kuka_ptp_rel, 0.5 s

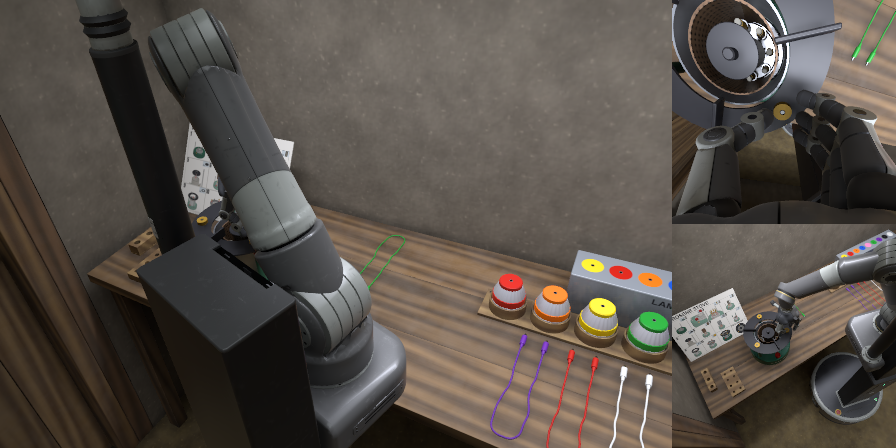R joints -95 27 -31 111 2 55 102, 239 461 1034, 1 -2 -100, 48 -88 2, 29, tips 0 -26 175, 30 25 178, 0 26 178, -30 25 178. Torso joints 835. Base. Camera -282 -444 1764, 53 61 -58, 71 -70 -8

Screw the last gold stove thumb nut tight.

PTP_REL {A1 -0.83, A2 -2.44, A3 -0.99, A4 -1.03, A5 -3.01, A6 3.74, A7 0.23}
GRIP(66.5)
SET_thumb({thumb_x 0.0, thumb_y -21.6, thumb_z 0.2})
SET_index({index_x 0.0, index_y 21.3, index_z -0.2})
SET_middle({middle_x 0.0, middle_y 20.5, middle_z 0.2})
SET_ring({ring_x 0.0, ring_y 20.4, ring_z -0.2})
